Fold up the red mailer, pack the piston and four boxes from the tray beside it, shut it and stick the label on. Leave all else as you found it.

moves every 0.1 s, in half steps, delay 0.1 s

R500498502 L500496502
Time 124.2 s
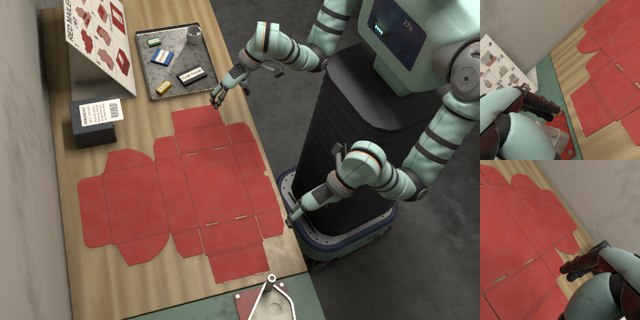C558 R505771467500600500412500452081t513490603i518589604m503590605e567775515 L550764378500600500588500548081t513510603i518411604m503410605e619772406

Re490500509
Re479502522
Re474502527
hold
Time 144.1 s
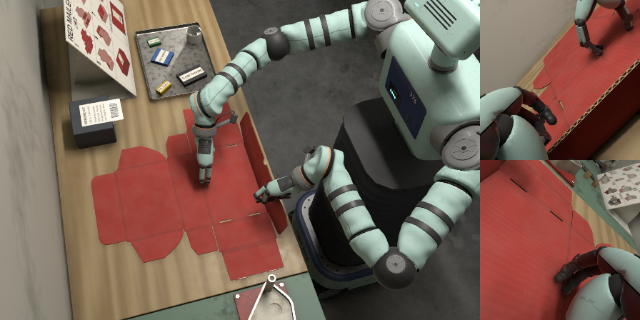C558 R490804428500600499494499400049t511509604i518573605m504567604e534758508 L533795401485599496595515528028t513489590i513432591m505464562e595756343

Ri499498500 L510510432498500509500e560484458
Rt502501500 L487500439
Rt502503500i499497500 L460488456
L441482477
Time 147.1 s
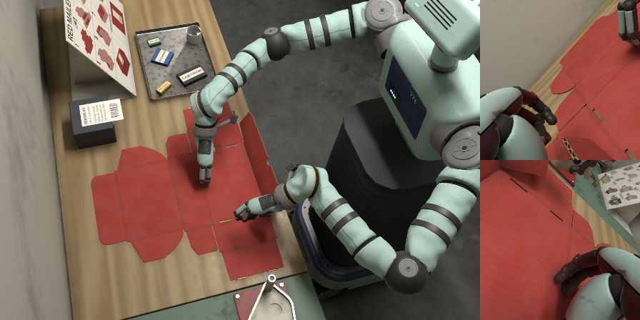C558 R490804428500600500495500400049t511509604i518572605m504568605e534758508 L519793388480598494594521528028t513489590i513432591m505464562e598750339

hold
L476500485500514502500
L451498469499530502500
L440496459499538502500
L438496456501540504500
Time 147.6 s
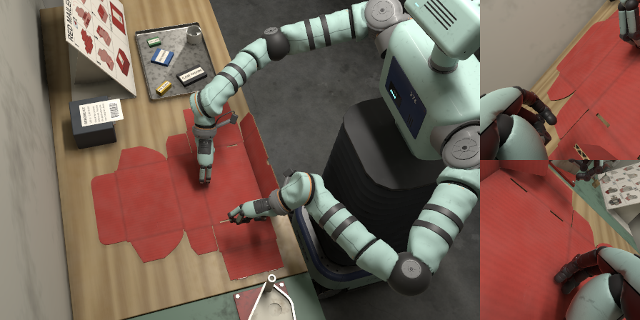C558 R490804428500600500495500400049t511509604i518572605m504568605e534758508 L514793384479598496596521518028t513489590i513432591m505464562e599749338

L438500456501540504500
L439506460501538504500
L439512463501536504500
L440518467500534502500
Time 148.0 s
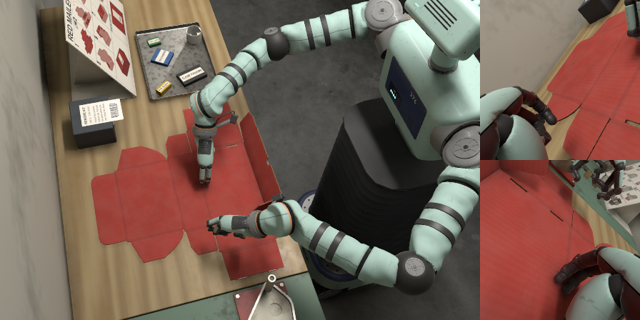C558 R490804428500600500494500400049t511509604i518572605m504568605e534758508 L501793376477597503597523489028t513489590i513432591m505464562e598745337

L443528471499530502500
L451536477499524502500
L470542489500514502500
L487542499
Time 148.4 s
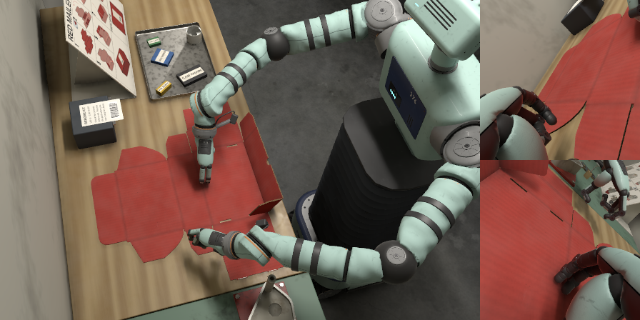C558 R490804428500600500495500400049t511509604i518572605m504568605e534758508 L489800369478597509591524466028t513489590i513432591m505464562e589750346

L497534503
L499524502
L498512500
hold
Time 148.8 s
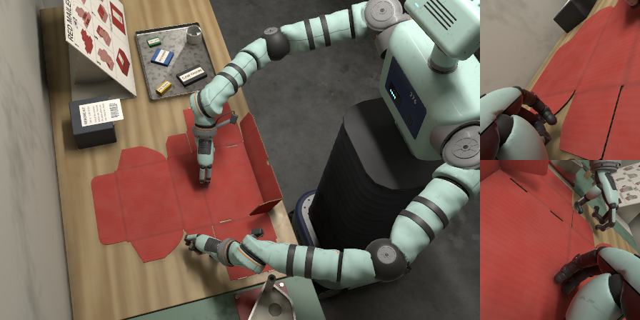C558 R490804428500600500495500400049t511509604i518572605m504568605e534758508 L488806369477597509590525465028t513489590i513432591m505464562e589753347

hold
L496508507t500501500
L493508514
L492508518
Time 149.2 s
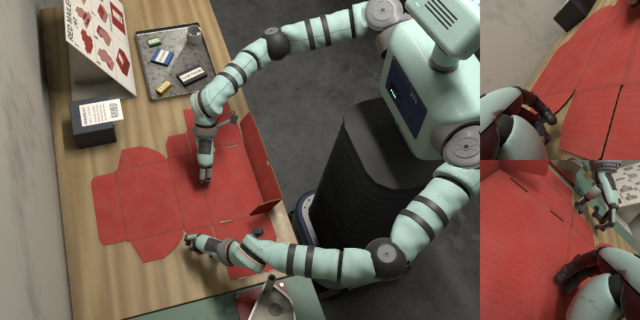C558 R490804428500600500494500400049t511509604i518573605m503568605e534758508 L488806370477597508591524465028t512488590i513432591m505464562e588753347

L492508518
Lt503501501
L495508512
L494502510t506500500
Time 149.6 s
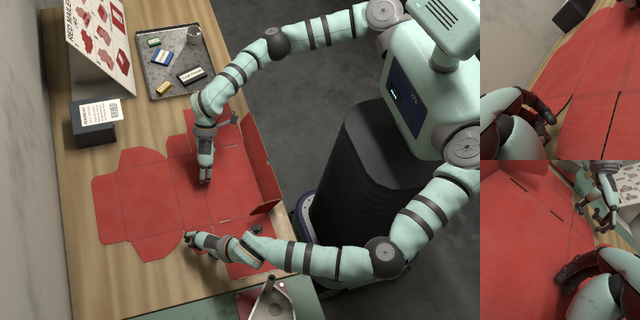C558 R490804428499600500494500400049t511508604i518572605m503567605e534758508 L488806371477597508591524465029t509490590i513432591m505464562e587753348

L494494510
L494486510t508499500e497486497
L495480514
L494476516t509498499
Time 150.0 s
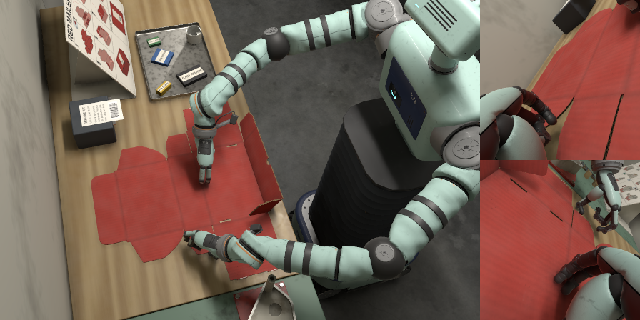C558 R490804428500600500494500400049t511508604i518572605m504567604e534758508 L488805372477597508590524465030t509491591i513432591m505464562e587751347

L494476518t509497499
L493474522
L490472527t510497499
L488472534t511497498
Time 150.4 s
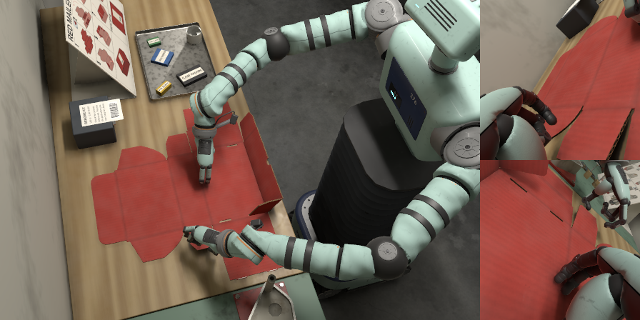C558 R490804428500600500494500400049t511508604i518572605m504567604e534758508 L487799373477597508590524465030t509490591i513432591m505464562e587747347

L487474538
L484480545t512497499
L482486554t511499499
L478498561t510501499
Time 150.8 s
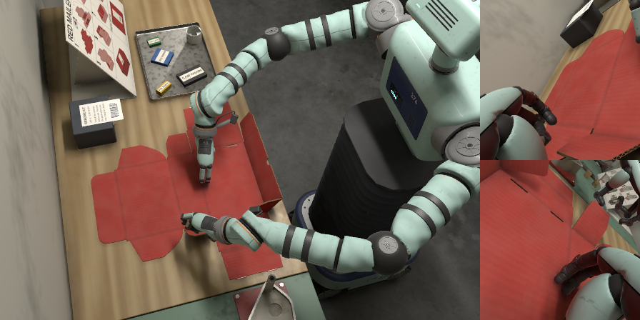C558 R490804428499600500494500400049t511508604i518571605m503567604e534758508 L486791378477597508590524465026t512486590i513432591m505464562e585743348

L476510563
L478524563t505506501
L480526561500500502500t503505501e472506538
L483532556t500505500
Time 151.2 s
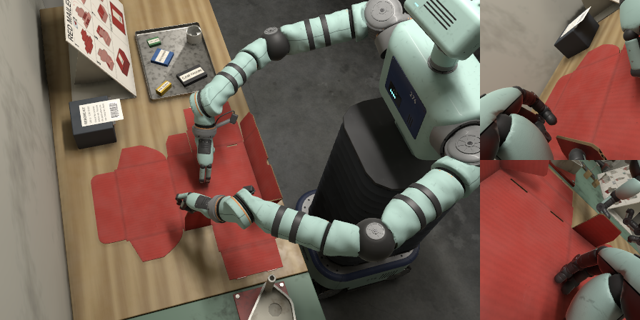C558 R490804428500600500494500400049t511508604i518572605m504567605e534758508 L482792392478597509590524465026t522486589i513432591m505464562e579743354

L483540549t499504500
L486544536t497503500
L493536520t496502500
L501502496t496501500
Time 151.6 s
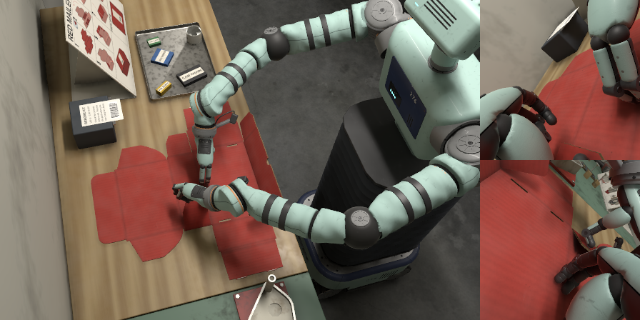C558 R490804428500600500494500400049t511508604i518572605m504567605e534757508 L478800402477597509590524465030t521491591i513432591m505464562e575747363

L507464471t496500499
L513452445t496500499
L520458429t495499499
L526460430t496499500
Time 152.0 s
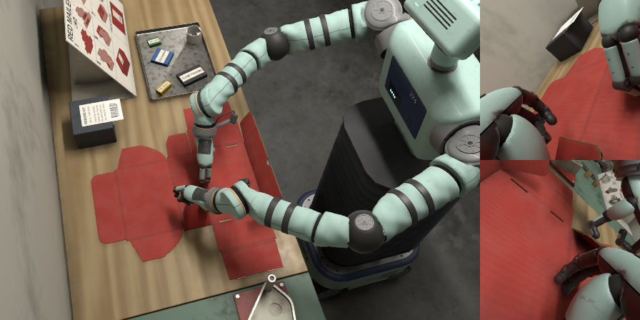C558 R490804428500600500494500400049t511508604i518572605m504567605e534757508 L480796396477597509590525465030t516491591i513432591m505464562e577744358

L528458439t498499500
L527458458
L519462479
L511478493
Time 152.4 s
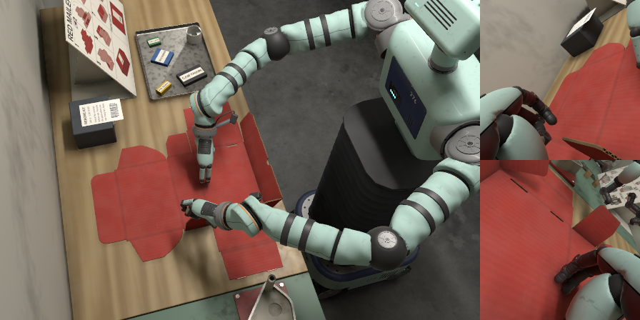C558 R490804428500600500494500400049t511508604i518572605m504567605e534757508 L486786383477597509590525465029t513490591i513432591m505464562e585739347

L502492500
hold
hold
L522512482494492499500e518484481
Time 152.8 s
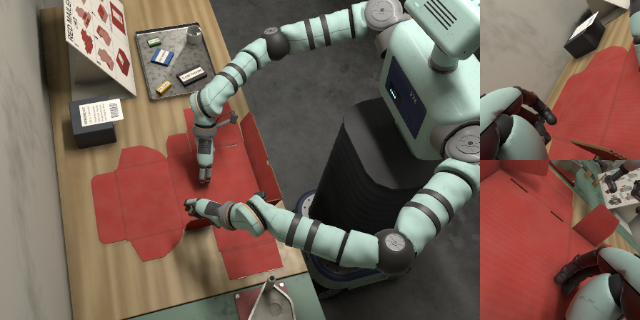C558 R490804428500600500494500400049t511508604i518572605m504567605e534757508 L488783382477597509590525465029t513489591i513432591m505464562e587737345

L550524461487486497500
L571530445484480496500
L581534435483476496500
L584538432481476497500
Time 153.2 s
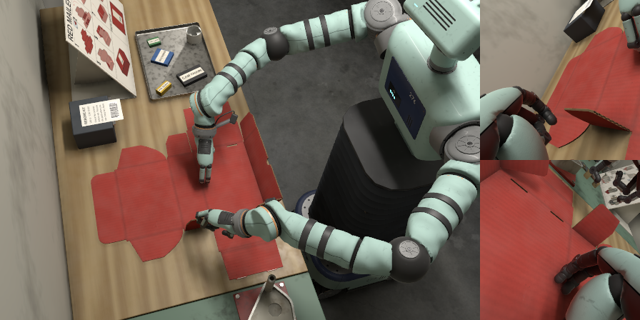C558 R490804428500600500494500400049t511508604i518572605m504567605e534758508 L500788372478597497594521474029t513489591i513432591m505464562e598734336

L585538434479476497500
L579542437481476497500
L569546446483478496500
L542550469489486497500
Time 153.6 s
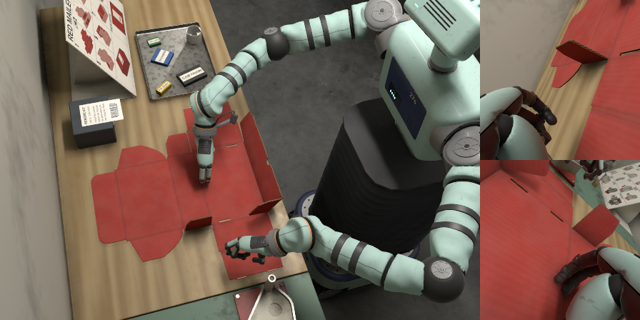C558 R490804428500600500494500400049t511508604i518572605m504567605e534758508 L517796359480596481598517487029t513489591i513432591m505464562e609736330

L515550492495494497500
L500540502
L499526502
L499514502
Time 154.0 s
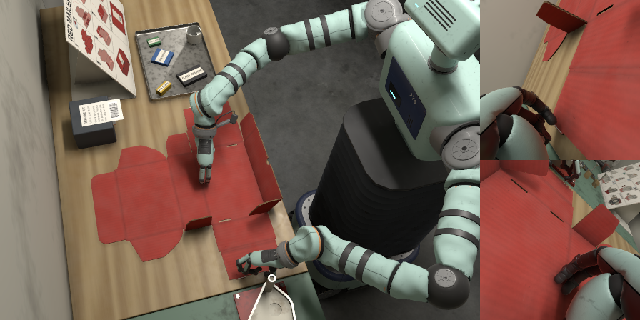C558 R490804428500600500494500400049t511508604i518572605m504567605e534758508 L523806355483595475599515493029t513489591i513432591m505464562e612741329

L498510500
hold
Lt502501500
hold
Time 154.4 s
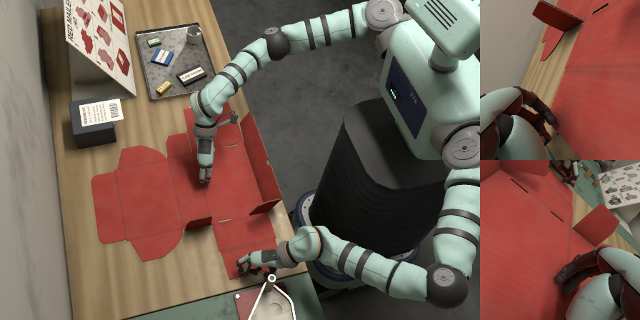C558 R490804428500600500494500400049t511508604i518572605m503567605e534758508 L523807355484595475599515493028t511488590i513432591m505464562e612742330

L495508505t503501500
L493508512
L492508516t504502501
L492508516t505502501
L493508512t506502501
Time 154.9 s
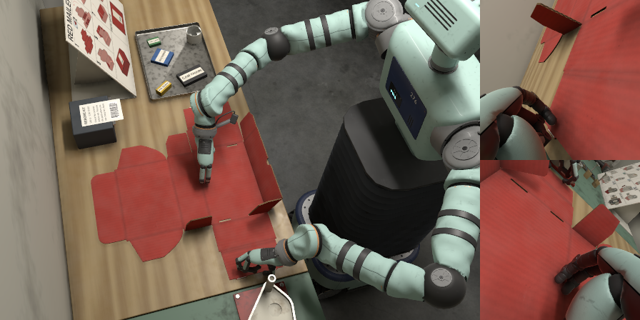C558 R490804428500600500494500400049t511508604i518572605m503567605e534758508 L522807357484595475599515492027t510488590i513432591m505464562e611742330

L494506508
L495500505t509502500
L496492507t510501500
L494484510t510501500
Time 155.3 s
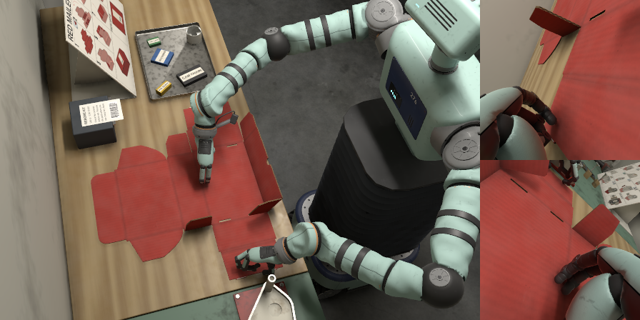C558 R490804428500600500494500400049t511508604i518571605m503567604e534758508 L522807357484595475599515492029t509489591i513432591m505464562e610742330

L495476512t510500499
L496472516t510499499
Ri500500501 L495472520t511499498
Rt502503500 L492470525
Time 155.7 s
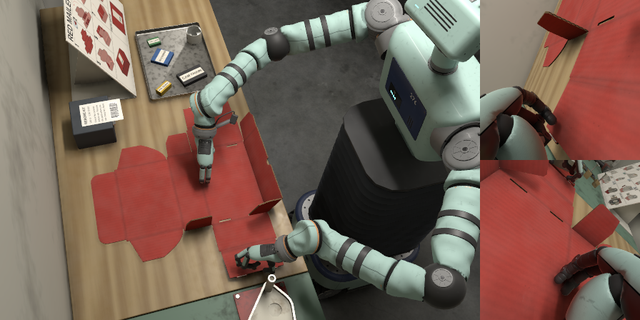C558 R490804428500600500494500400049t511507604i518571605m504566604e534758508 L522803358483595474599515492030t510491591i513432591m505464562e611740330

L491468529t511498498
Rt502504500 L488468534t512498498e483484506
L488470526t505499499
Ri500499500 L498474500t495500500
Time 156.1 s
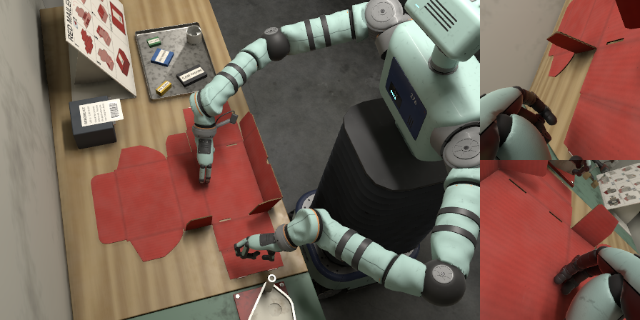C558 R490804428500600499494499400049t511507604i518571605m504568605e534758508 L520796363483595475599515492028t519489590i513432591m505464562e609737331

L509478479502500501500t493501500
L533482492515508511500t494501500
Rt502502500 L558488519530514521500
Ri500500501 L571498536537516526500
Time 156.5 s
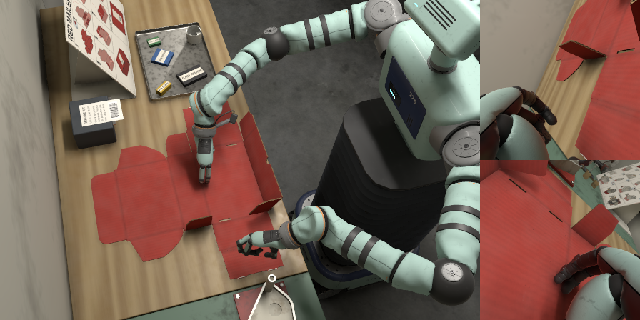C558 R490804428500600499494499400050t511507604i518571605m504568605e534758508 L523791362479596480598519491028t514489590i513432591m505464562e614734328

L572508542535518524500
L556526542522512515500
L533540535
Rt502502501 L514528521
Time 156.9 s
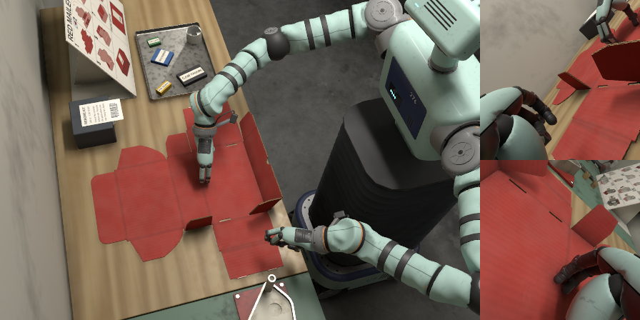C558 R490804428500600499494498400050t511508604i518571605m504568605e534758508 L538793371463593504592538487028t513489590i513432591m505464562e631737325

hold
hold
hold
Rt502503500 L488496478487494489500
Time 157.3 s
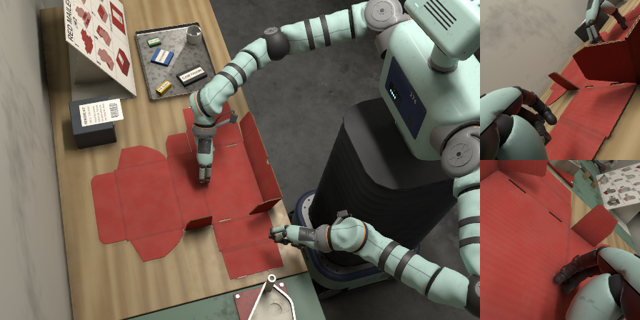C558 R490804428500600499494499400050t511507604i518571605m504568605e534758508 L540796373462593505592538487028t513489590i513432591m505464562e632740325

Rt502504500i499499500 L478494454472488478500
Rt502505500 L469494442465484474500
L458498440465484476500
Rt502504500 L436510448475490483500e436500516
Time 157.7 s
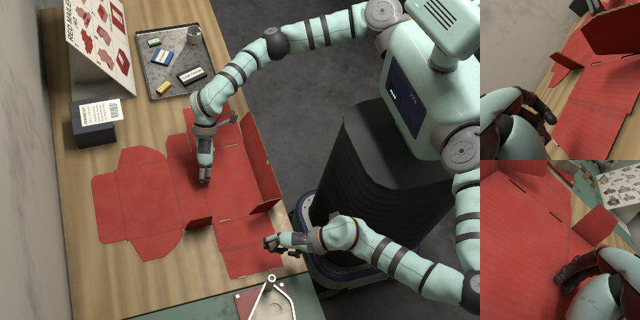C558 R490804428500600499494499400050t511507604i518571605m504568605e534758508 L535796363477596483597521490028t513489590i513432591m505464562e623735326

L418526460490494492500
Rt502503500 L439540480
Ri500500501 L472548497498500500500
Rt502503501 L490540502
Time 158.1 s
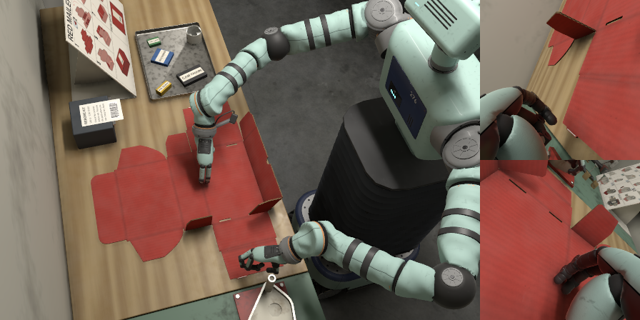C558 R490804428500600499494499400050t511507604i518571605m504568605e534758508 L523801355484596475599515492028t513489590i513432591m505464562e614739329

L497528503
L498514500
hold
Rt502504500i500499500
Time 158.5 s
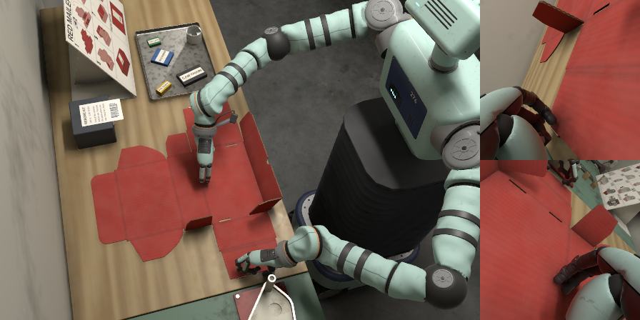C558 R490804428500600499494499400050t511508604i518571606m504568605e534758508 L522807356483595475598515492028t512488590i513432591m505464562e612743330

Rt502506500i500497500m500499500
Rt502507500 L496508501
Rt502506500 L495508505
Rt502505500i500498500m500501500 L493508512t502502501
Rt502504500 L492508516
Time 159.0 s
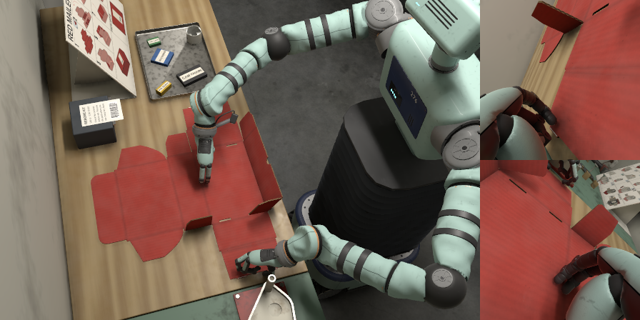C558 R490804428500600499494499400050t511508604i518571605m503568605e534758508 L522807356483595475599515492028t511488590i513432591m505464562e612743330

Ri500499500 L494508516t505502501
Rt502503500 L495508512
Rt502503501 L496506507
Ri500500501 L496500507t509501501
